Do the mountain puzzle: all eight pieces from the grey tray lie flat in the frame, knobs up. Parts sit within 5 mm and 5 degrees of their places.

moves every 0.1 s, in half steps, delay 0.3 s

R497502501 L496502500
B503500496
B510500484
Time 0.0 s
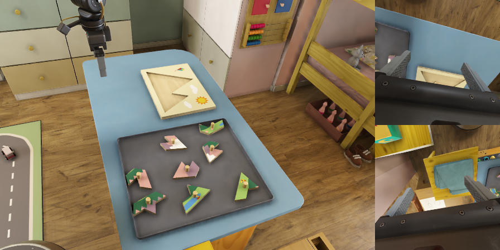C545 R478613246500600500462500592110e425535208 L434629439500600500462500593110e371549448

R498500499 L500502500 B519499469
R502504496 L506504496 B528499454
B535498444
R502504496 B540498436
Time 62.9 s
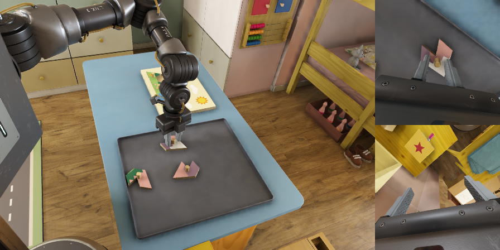C545 R474594196500600500509500600110e409515187 L496682407501600500579500561032e466584454

hold
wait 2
L497494501
L497484501
L499468502
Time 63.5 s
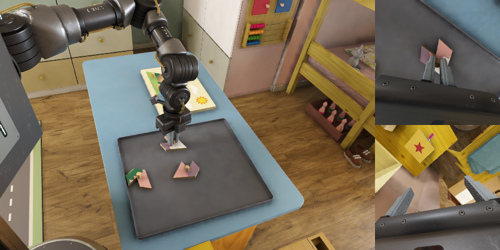C545 R474594196500600500509500600110e409515187 L496682407500600500580500561012e466584454

L499454502
L499446511500498500500
L499446524500494500500e486470511
L500456554499488502500e472472522
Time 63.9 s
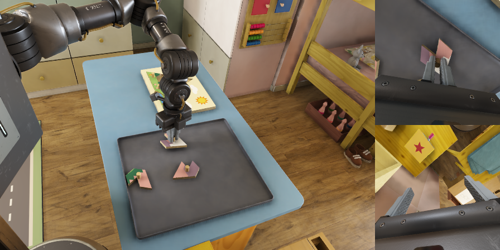C545 R474594196500600500509500600110e409515187 L496678407501600500580499561012e466583454

L502466581499482502500
L502482604500478500500
L502496617501476498500
L504500623501474498500
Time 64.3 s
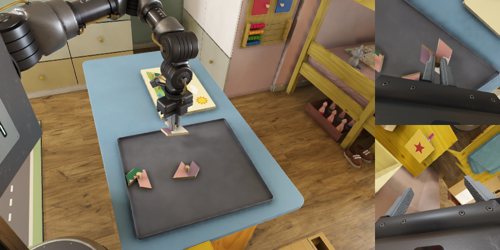C545 R474594196500600500509500600110e409515187 L497667414500600500576500565012e461577458

L505500621500472500500
L503500620502472501500
L503502620502474501500
L504502623503474499500
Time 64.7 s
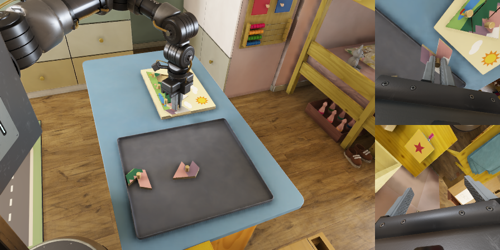C545 R474594196500600500509500600110e409515186 L498666441500600499562501579012e445578468

L505502621501474498500
L505502621501472498500
L505502621501472498500
Re516500508 L506502619503474499500e545496480
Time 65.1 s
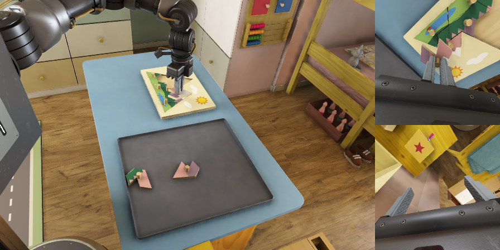C545 R474594196500600500509500600110e409515186 L499666462500600499548501588012e440579470

L506504614502476501500
L507508599503478499500
L506518579503482499500
L503524548503490499500
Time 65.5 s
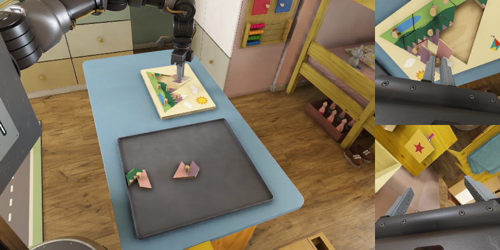C545 R474594196500600500509500600110e409515186 L500666486500600499531501595012e442579469

L500526522
L497522505502498501500
L498514499
hold
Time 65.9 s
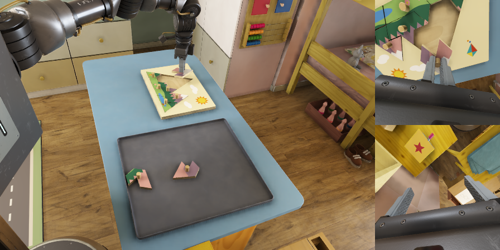C545 R474594196500600500509500600110e409515187 L501669501500600499520501598012e453582464

hold
hold
hold
hold
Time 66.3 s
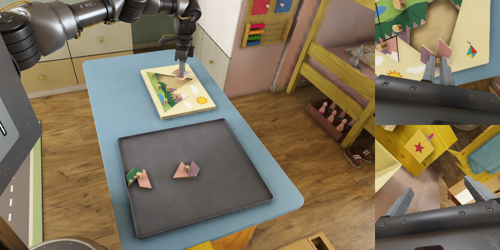C545 R474594196500600500509500600110e409515187 L502672501500600500520500598012e455584462

L494500495
L495500493
hold
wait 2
L495508497
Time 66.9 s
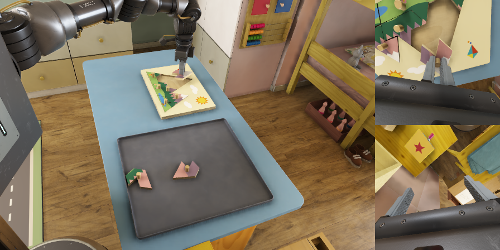C545 R474594196500600500509500600110e409515187 L501672500500600500520500598012e454584463

L495516497
L495524497
L496528498
L496524498
L496518498
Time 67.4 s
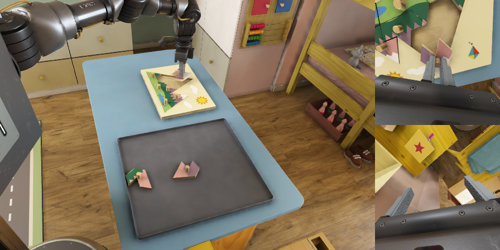C545 R474594196500600500509500600110e409515187 L501674500500600500520500598012e454585463

L496512498
L495512497
L496512498
L498512499
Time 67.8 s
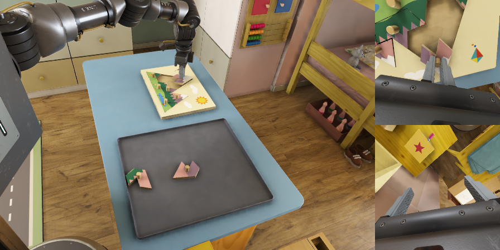C545 R474594196500600500509500600110e409515187 L501678500500600500520500598012e455587462

L501510498
L501508498
hold
hold
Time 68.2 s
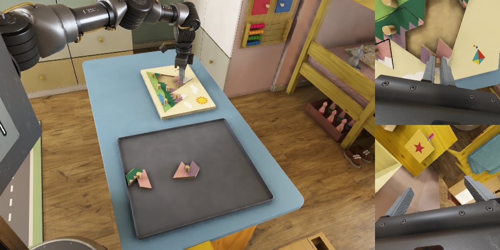C545 R474594196500600500509500600110e409515187 L502680501500600500520500598012e457589461

hold
L495500497500500500520
hold
hold
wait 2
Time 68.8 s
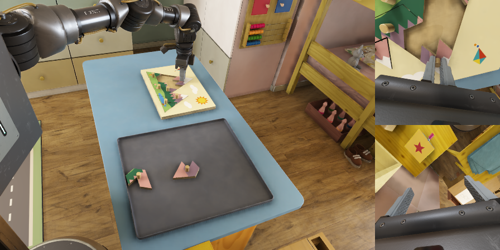C545 R474594196500600500509500600110e409515187 L502681501500600500520500598012e458590460

hold
L495498497
L495492497
L496480496
L496466496
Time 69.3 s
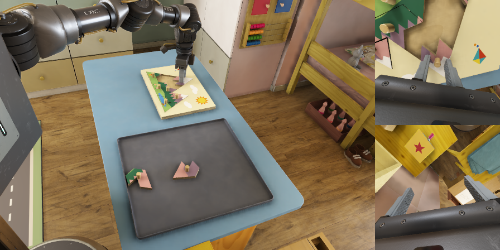C545 R474594196500600500509500600110e409515187 L502681501500600500520500598032e458590460

L495456487
L495454473498502499500
L498462450498504499500
L500478424500506500500
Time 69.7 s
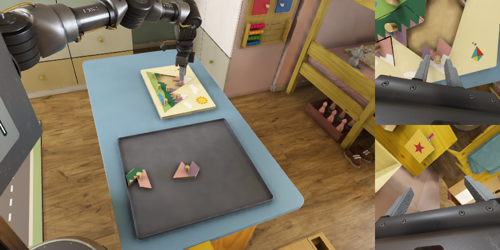C545 R474594196500600500509500600110e409515187 L502677501500600500520500598032e457587461

L501492402500508500500e471484514
L502498392500508500500e486488506
L504500388500508500500
L505500386498510499500
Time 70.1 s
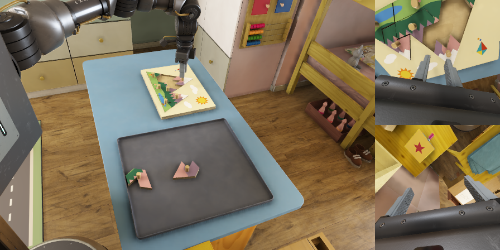C545 R474594196500600500509500600110e409515187 L503669491500600500522500598032e448581466

L503504385497510501500
L502502387497508501500
L504502388499508502500
L504502388500510500500
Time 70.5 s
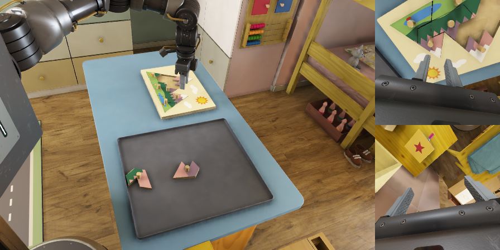C545 R474594196500600500509500600110e409515187 L504669467501600500529499596032e444580468

L505502386498510499500e553492468
L502502387498508499500
L503502385497508501500
L504502388499510502500e572494449
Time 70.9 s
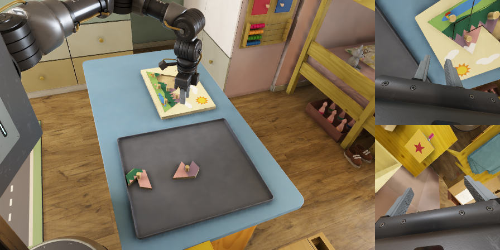C545 R474594196500600500509500600110e409515187 L505669447500600501534499594032e449580466

L504502388499510502500e575486443
Re518502504 L504500388500508500500e576486437
L504500388498508499500e573494433
L504502388498510499500e573498429
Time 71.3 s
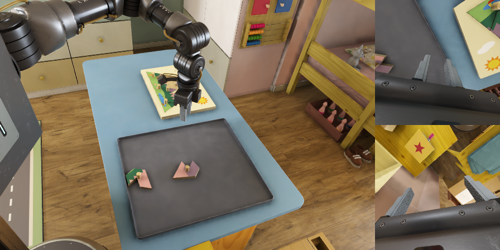C545 R474594196500600500509500600110e409515187 L506669424500600500540500592032e460579459

L503508390500510500500
L505514391500508500500
L503526403500506500500
L502528423498506499500
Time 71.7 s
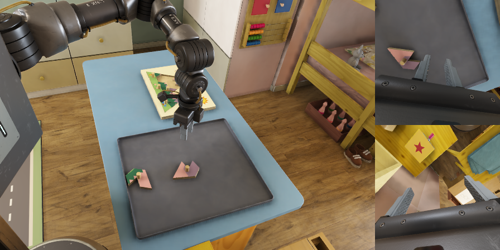C545 R474594196500600500509500600110e409515186 L507669401501600500545500589032e473576447

L499526448
L499516475
L497508492
L497504501500502500500
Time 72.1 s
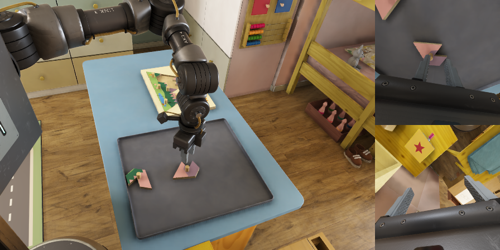C545 R474594196500600500509500600110e409515186 L508673381500600501550499587032e484579433

L497502501
hold
hold
hold
